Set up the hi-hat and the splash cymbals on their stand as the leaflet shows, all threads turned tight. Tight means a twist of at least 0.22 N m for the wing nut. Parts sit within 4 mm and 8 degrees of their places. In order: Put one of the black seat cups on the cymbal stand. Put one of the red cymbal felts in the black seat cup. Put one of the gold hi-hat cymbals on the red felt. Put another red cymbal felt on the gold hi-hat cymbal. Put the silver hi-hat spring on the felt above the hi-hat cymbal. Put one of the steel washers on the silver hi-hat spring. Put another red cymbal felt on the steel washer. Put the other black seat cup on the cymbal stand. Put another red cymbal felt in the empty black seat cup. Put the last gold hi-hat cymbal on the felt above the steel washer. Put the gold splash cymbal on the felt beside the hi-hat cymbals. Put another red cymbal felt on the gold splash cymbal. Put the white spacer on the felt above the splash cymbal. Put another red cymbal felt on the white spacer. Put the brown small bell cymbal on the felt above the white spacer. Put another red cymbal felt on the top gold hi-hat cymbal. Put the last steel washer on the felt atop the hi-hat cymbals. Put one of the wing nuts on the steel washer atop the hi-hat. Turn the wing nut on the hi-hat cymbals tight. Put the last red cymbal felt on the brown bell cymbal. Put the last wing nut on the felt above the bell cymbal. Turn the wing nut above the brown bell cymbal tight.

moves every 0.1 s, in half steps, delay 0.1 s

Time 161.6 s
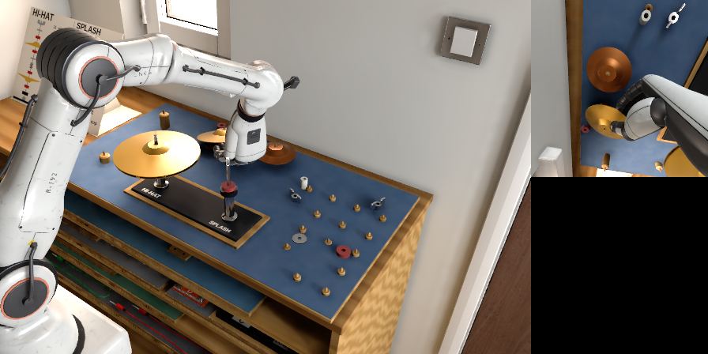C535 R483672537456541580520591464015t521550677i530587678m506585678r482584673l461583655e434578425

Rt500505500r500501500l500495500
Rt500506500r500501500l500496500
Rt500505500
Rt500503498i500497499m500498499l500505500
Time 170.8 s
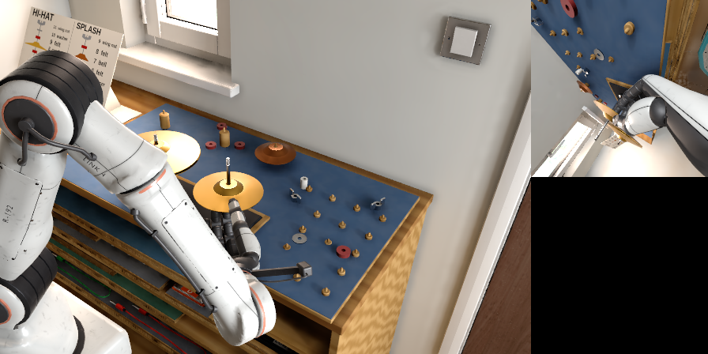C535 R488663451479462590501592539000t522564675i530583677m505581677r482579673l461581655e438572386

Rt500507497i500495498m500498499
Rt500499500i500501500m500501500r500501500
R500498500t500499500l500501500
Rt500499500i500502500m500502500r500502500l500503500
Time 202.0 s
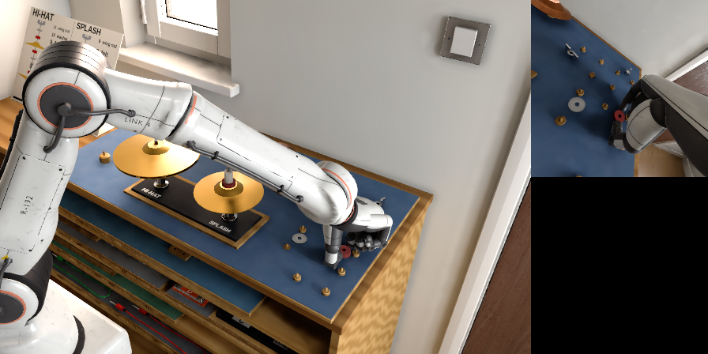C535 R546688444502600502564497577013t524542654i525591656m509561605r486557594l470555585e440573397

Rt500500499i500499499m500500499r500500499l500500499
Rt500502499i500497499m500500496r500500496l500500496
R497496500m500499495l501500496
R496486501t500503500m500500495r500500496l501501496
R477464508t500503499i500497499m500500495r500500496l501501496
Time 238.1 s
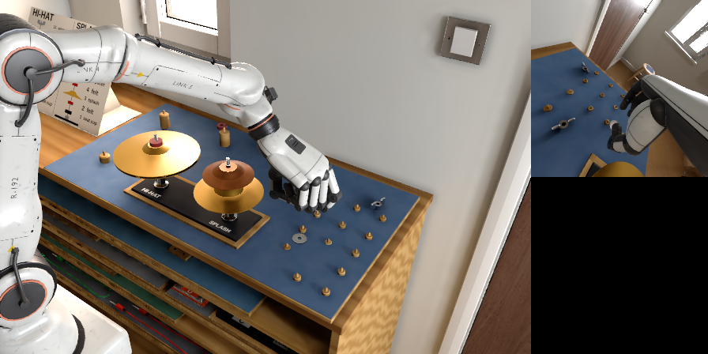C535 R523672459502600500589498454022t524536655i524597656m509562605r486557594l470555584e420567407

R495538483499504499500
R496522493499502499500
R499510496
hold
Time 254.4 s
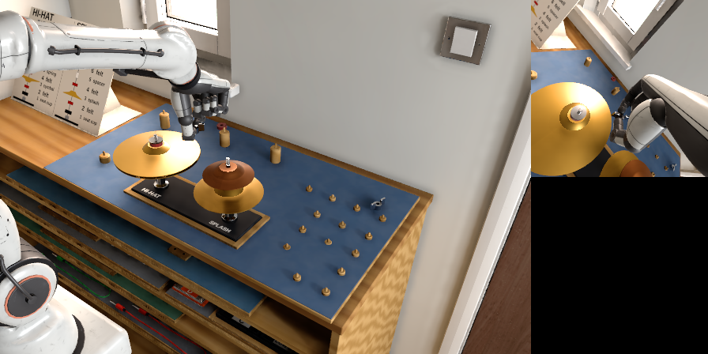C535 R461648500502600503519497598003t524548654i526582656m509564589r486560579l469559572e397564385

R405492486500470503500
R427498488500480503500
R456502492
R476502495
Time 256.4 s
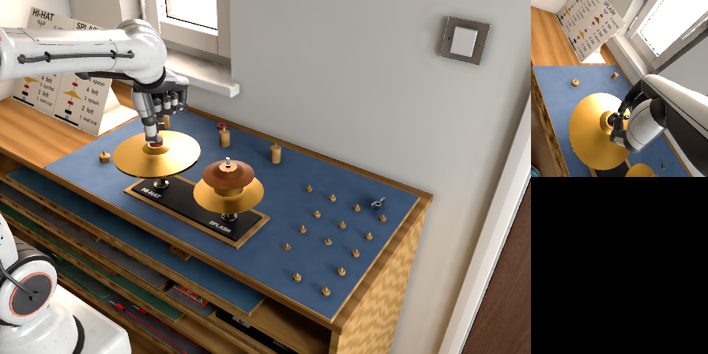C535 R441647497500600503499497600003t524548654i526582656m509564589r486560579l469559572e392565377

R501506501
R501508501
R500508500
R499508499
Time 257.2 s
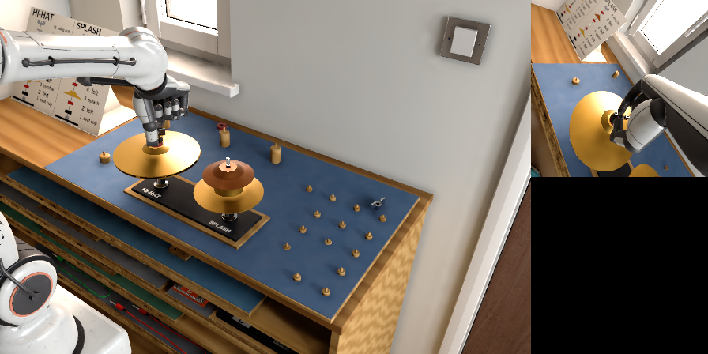C535 R441651498500600503499497600003t524548654i526582656m509564589r486560579l469559572e393565378

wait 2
Rt501503499i501497499
R500496500t500501500i500499500
R500492500t500499500i500501500
R500486500t500499500i500502500
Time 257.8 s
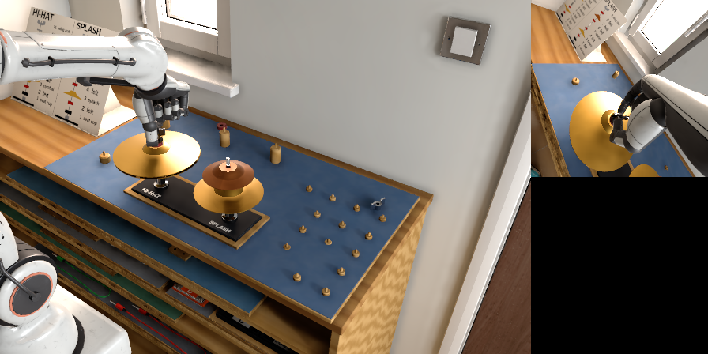C535 R441651498500600503499497600005t524547655i526583657m509564589r486560579l469559572e393565378

R501480501t500498499i500502499
R500476503t500497499i499503499
R499478507t500492500i499509500m500499506r500500504l501498505
R498482510t499488502i498514501m500499508r500498505l500498505
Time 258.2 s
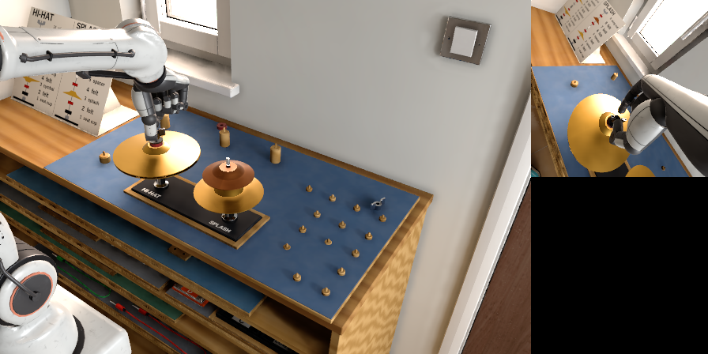C535 R441647499500600503499497600009t524544654i525586656m509564589r486560579l469559572e393565377

R500488508t496485509i497517507m499501510r500498510l501497508
R500494508t496485516i497518517m499500509l501498506
R498498510t498488518i498511519m500499507l500500504
R496498513t501492513m500498505r500500503l501500502
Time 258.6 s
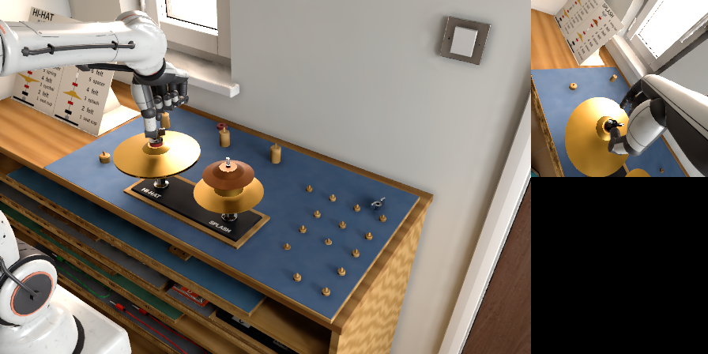C535 R440644501500600503499497600038t520526667i522608669m508563601r486558589l469556581e394565378

R479498521501494499500i500502505m500499503r500500503l501500503
R461498529501488499500t501498502i500503502l501500502
R467500538500486500500t502499500r500499502l500500502
R484500544500488500500t501501500
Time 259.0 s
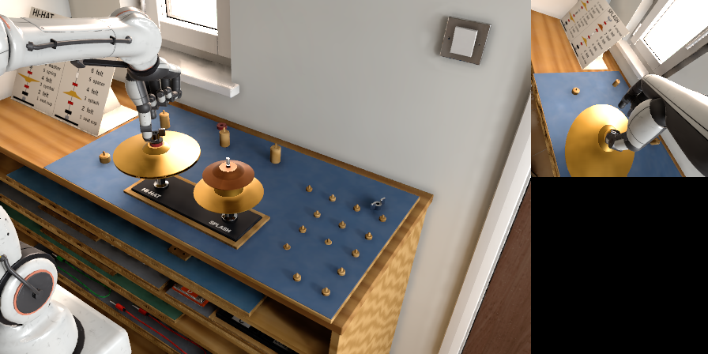C535 R435644506500600503494497600048t520518677i521613678m509562605r486558593l470556584e396565380

R507500541501488501500t503503500
R526500533501486501500t500504500
R538500513501486501500t498505500
R543498492503486500500
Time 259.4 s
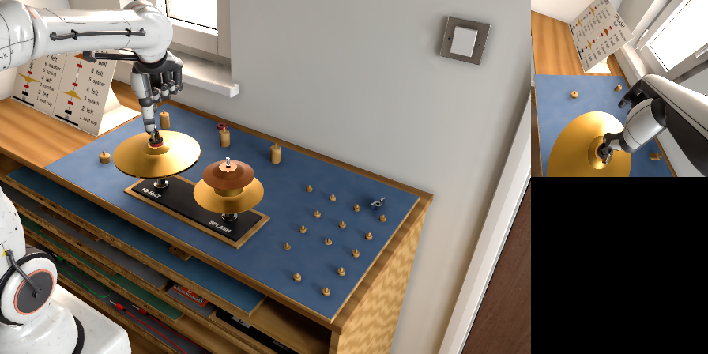C535 R437645514500600502484498599048t526518677i521613678m509562605r486557593l469556584e401564389

R534498469503486500500t494502500
R520500455500486500500t494499500
R496502450500486500500t496497500
R474500456500488500500t498495500
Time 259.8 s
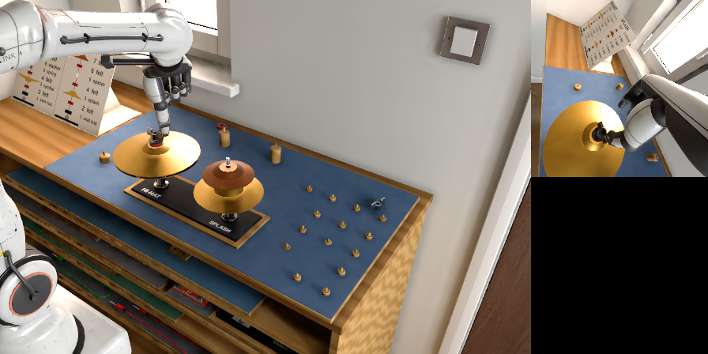C535 R442644508500600503473497596041t519525676i521613678m509562605r486557593l469556584e401564391

R458500471499488501500t500494500
R449500491499486501500t502495500
R452500514499486501500t505497501
R463498528499488501500t506500501
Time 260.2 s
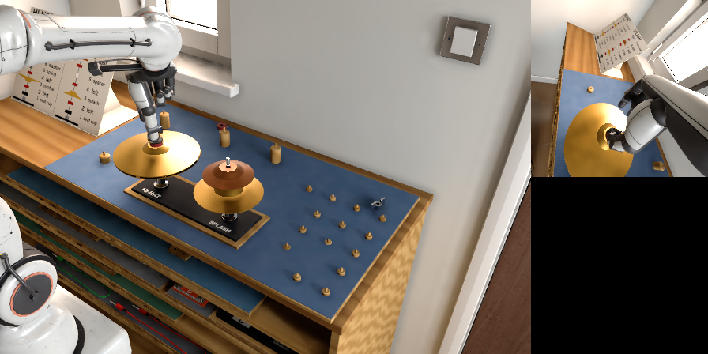C535 R433645504499600503463497593050t516516676i521613678m509562605r486557593l469556584e398564386

R480500522t506504501
Rt504506500
Rt502507500
Rt500506499
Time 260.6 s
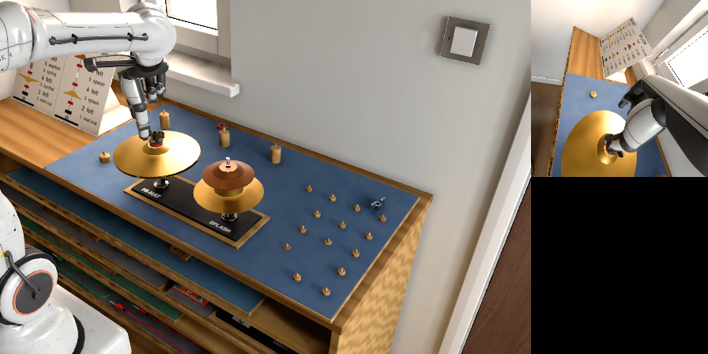C535 R430645507499600502460497592050t523516677i521613678m509562605r486557593l469556584e400564388

Rt500506499
R503498506500496500500t499505499
R507498524500492500500
R517498534500488500500t498503500
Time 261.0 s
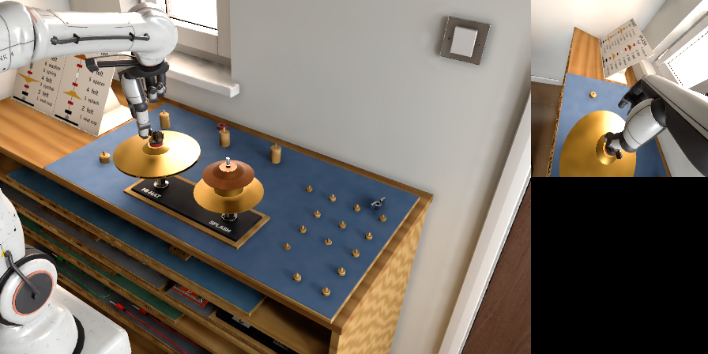C535 R430645508499600502458497591046t524520676i521613678m509562605r486557593l469556584e400564389

R531498526500486500500t497503500
R540500506501486499500
R540500484501486499500t496501500
R532500464500486500500t496498500
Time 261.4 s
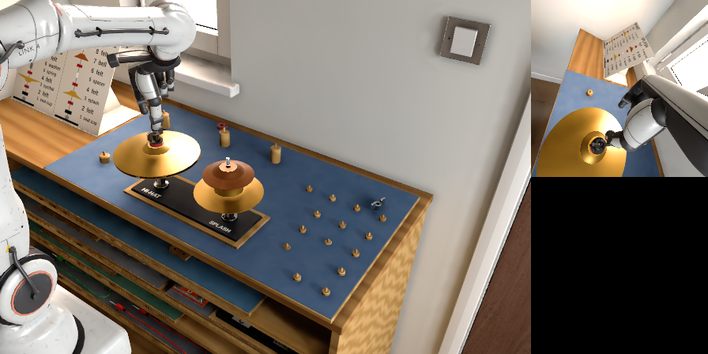C535 R436645513499600503449497586041t523525676i521613678m509562605r486557593l469556584e405564397

R513500451500486500500t496496500
R492502449500486500500t498494500
R469500457499486501500t500493500
R455500474499486501500t503494501
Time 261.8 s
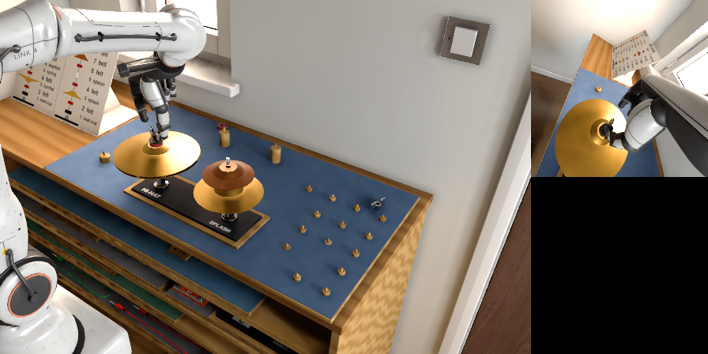C535 R437645503499600503440496580043t517523676i521613678m509562605r486557593l469556584e404564395

R449500497499488501500t504496501
R455500516499488501500t506499501
R470500535499486501500t505503500
R490498541499486501500t504506500
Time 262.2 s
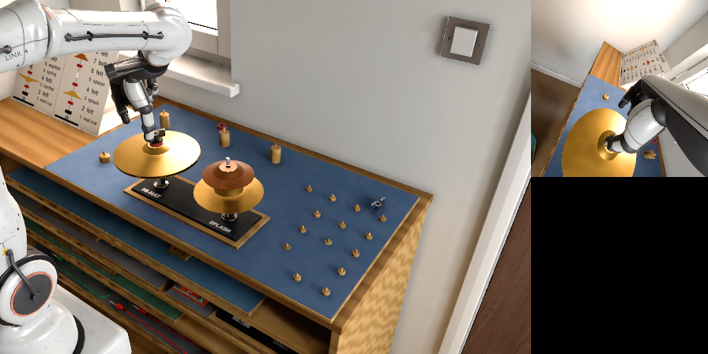C535 R428645504498600502433497574053t521513677i521613678m509562605r486557593l469556584e403564393

R514498537500486500500t500508500
R534500526503486500500t497507500
R545500506501486501500t495506499
R545500484500486500500t494502499
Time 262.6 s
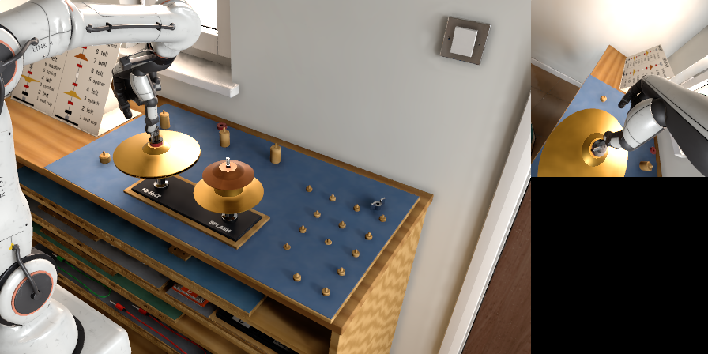C535 R430645510498600502425497566043t526523677i521613678m509562605r486557593l469556584e408565402

R534500464501486499500t494498499
R516500451500488500500t496494500
R494500448500488500500t499493501
R471500456499486501500t502493501
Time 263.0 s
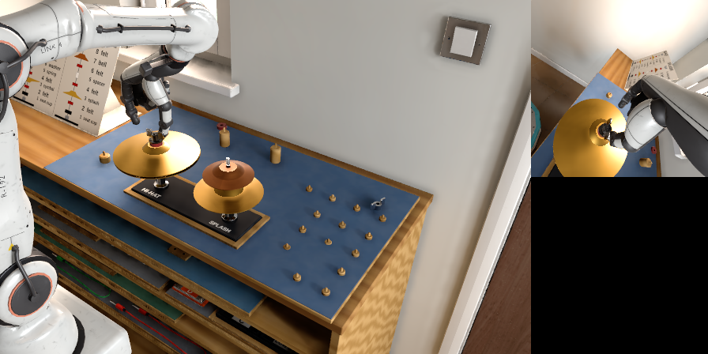C535 R436645503498600502419497559043t517523676i521613678m509562605r486557593l469556584e410565403

R456498473497486500500t505496501
R451498495497486500500t506499500
R457500516499488501500t506502500
R471500531499488501500t504505500
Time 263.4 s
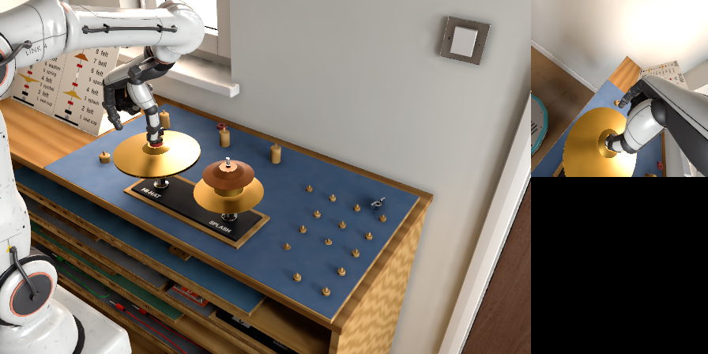C535 R427645499498600502413497549052t521514677i521613678m509562605r486557593l469556584e407564399

R494500540500486500500t501507500
R514498537501486501500t498507500
R535500524501486501500t495506500
R545500506501486501500t494503500
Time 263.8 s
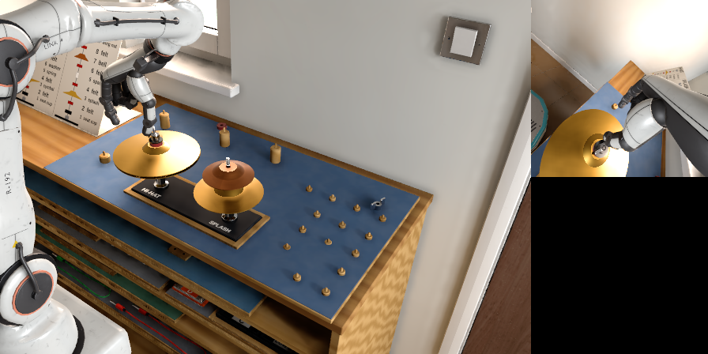C535 R426645506497600501409497541044t526522677i521613678m509562605r486557593l469556584e410566407

R547500482500486500500t494499500
R536500462500486500500t496496500
R518500449500486500500t498494500
R494500448500486500500t501493500
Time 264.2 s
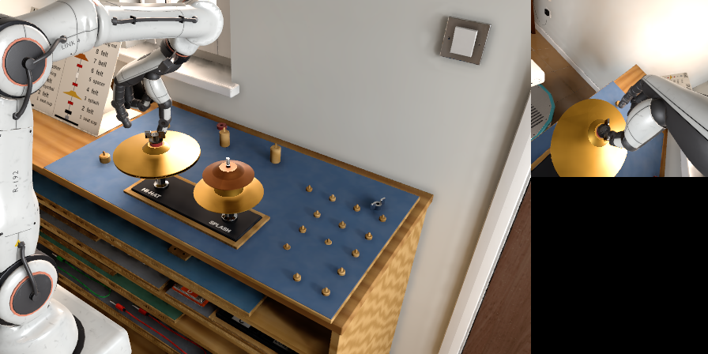C535 R434645502497600501405497531042t517524676i521613678m509562605r486557593l469556584e414567411

R472500454499486499500t504495500
R458500471497488500500t506498500
R453498495497488500500t506502500
R459498515499486501500t505504500
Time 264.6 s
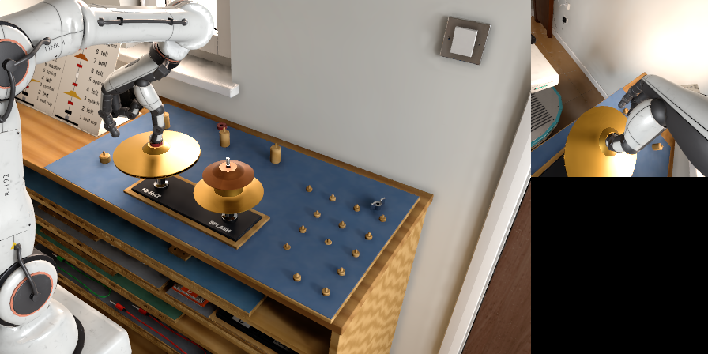C535 R428646495497600501402497521052t520514676i521613678m509562605r486557593l469556584e410566405

R473498532499486501500t503506500
R487500535500490500500t499507500
R497500523501494501500t495507500
Rt494505500
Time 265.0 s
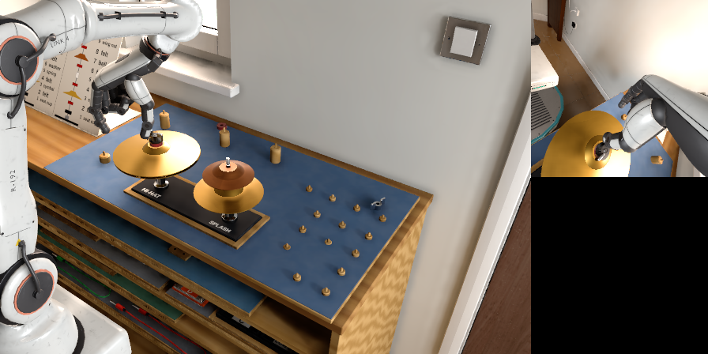C535 R423646500498600500401498513046t527520676i521613678m509562605r486557593l469556584e411567410

hold
Rt495500500
Rt496499500
Rt496498500
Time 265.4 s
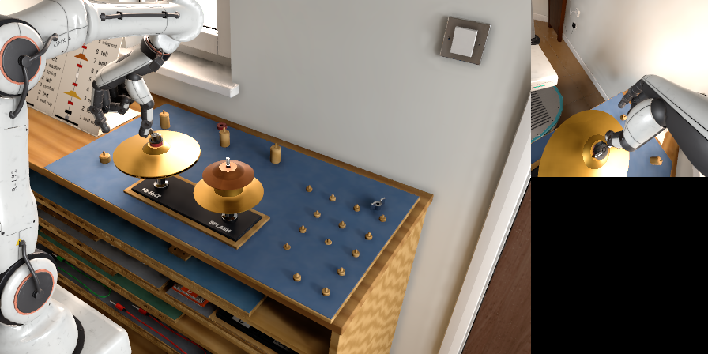C535 R423646501497600500401497512043t523523677i521613678m509562605r486557593l469556584e412567411

Rt497497500
hold
Rt498496500
hold
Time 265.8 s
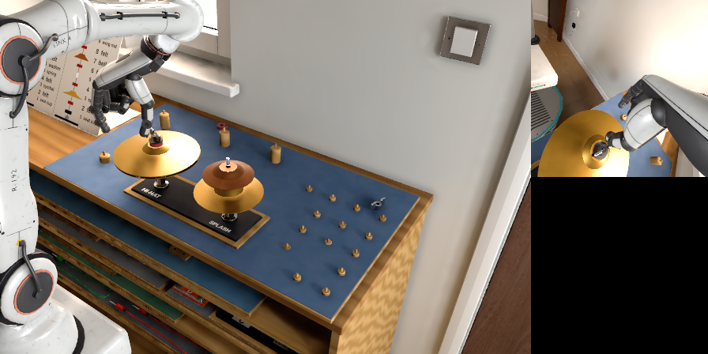C535 R423646501497600501401497512044t522522677i521613678m509562605r486557593l469556584e412567411

R501496499t500499498i500496493
R501484499t500505491i501491483
R504474499t501510481i502489480
R516472496t501508482i502490486
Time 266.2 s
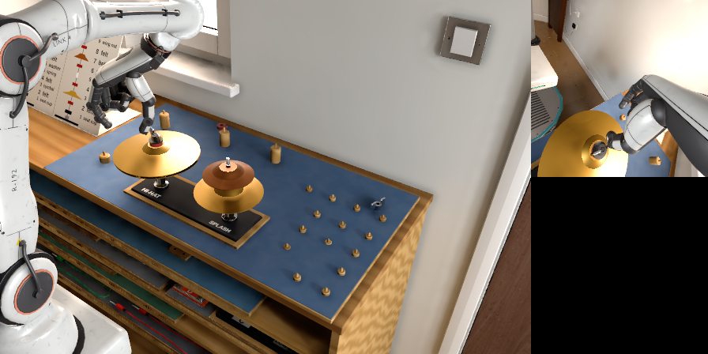C535 R423644501497600501401497512037t522525672i522605666m509562605r486557593l469556584e412567411

R531480492t500501491i502490494
R547490491t501504495i501497499
R557500489t501509497i500496499
R557508489t500503499i500498499
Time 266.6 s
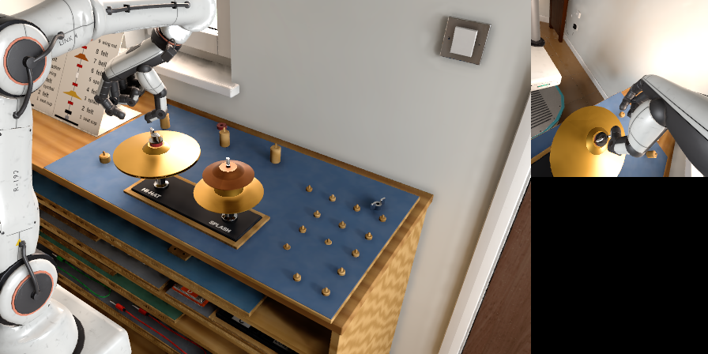C535 R431640500497600501401496512025t523532657i524596657m509562605r486557593l469556584e413567412

R547514491499498499500t500497500i500499499
R528516495499490499500t500500499i500498500
R516518496499486499500i500499500
R506524497t501509497i501494498m500500498r500501498l501500498
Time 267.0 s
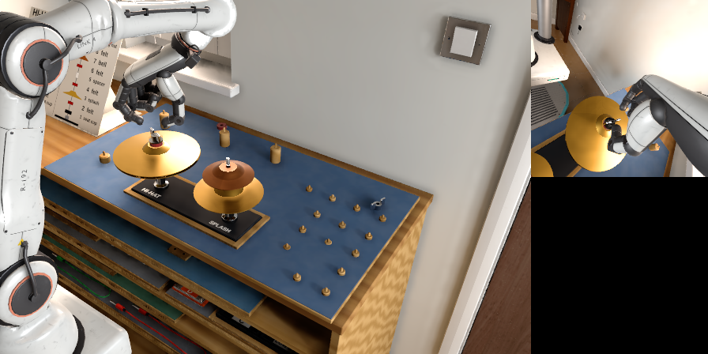C535 R439643498496600501400496507022t523535655i524594656m509561605r486557593l469556584e418569415

R500528497t501504500i500499500m500500501r500500501l501500500
R497528497t501504499i501497499m500501500r500500499l501500500
R499522499t500497501i500502501m500501501r500500501
R500514497t500499500i500499500
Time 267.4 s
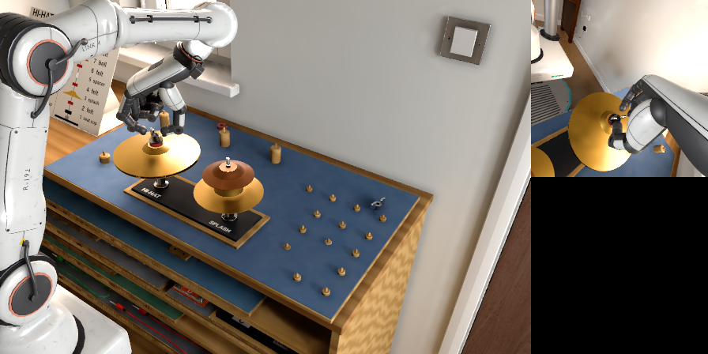C535 R440650498497600500400497505015t524541654i525592656m509562605r486557593l470556584e419570417

R500508497t500500501i499502501m500500501r500500501l500500501
Ri499501500
hold
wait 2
R499498499500510500500t500504500i500497501
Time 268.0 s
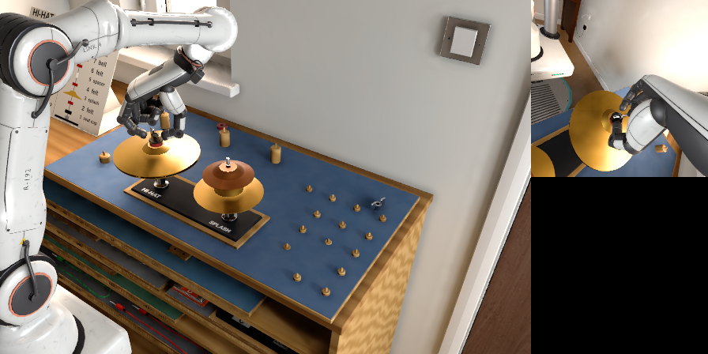C535 R440651498497600500400497505016t524540655i524593656m509562606r486557594l470556585e419570417

R499498499500524500500t500505500i500496501
R500498497503538500500i501495500
R501498496503550500500i501495500
R501496496501558499500t500499499i500498499
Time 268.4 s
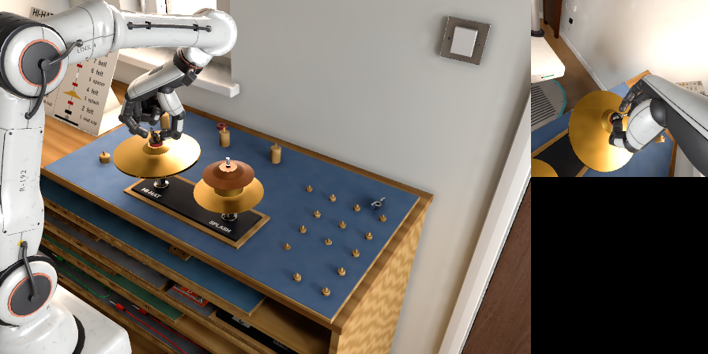C535 R440651499497600500402497522010t524544655i525590657m509562605r486557594l470556585e417568413

R501496496501558499500t501503497i501495497m500500497r500500497l500500497
R501496496503558500500t502507496i501492495m500499495r500500496l501500496
R501496496503558500500t502506497i501495497r500500496l501501496
R499494496504560499500t501507498i500495499m500500495r500500496l501501496
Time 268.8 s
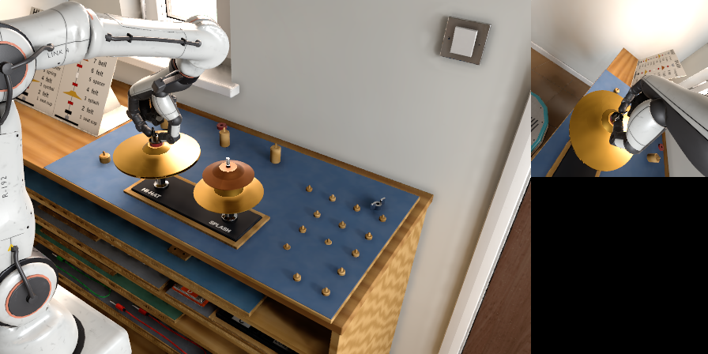C535 R440652498497600501420497561007t524545654i526585654m509562603r486557592l470556582e410565402

R500492497503558497500i500497500m500500495r500500496l501501496
R500494497501558499500t501505499r500500496
R500494497501558499500i500498500m500500496r500501496l500501497
R500494497503558497500t501503499i500499501m500500496r500501496l500501497
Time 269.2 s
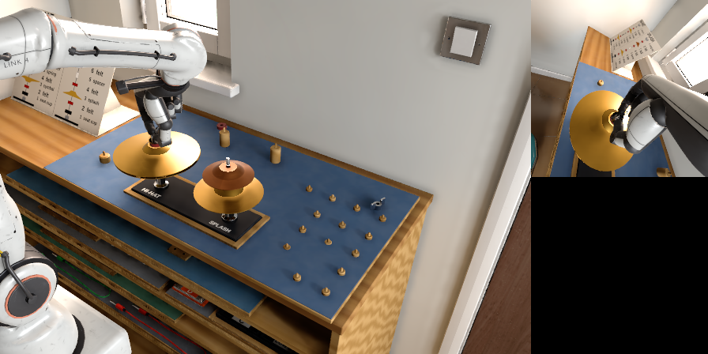C535 R441652498498600502454497589005t524546654i526583655m509561597r486557587l470557578e401564390

R499494496503558497500t501502499i500500501m500501497
R499496496501554499500m500501499r499502499
R500496497501550499500t501501499m500501503r499501502l500499502
R500496497501546499500m500500505r499500504l500499504
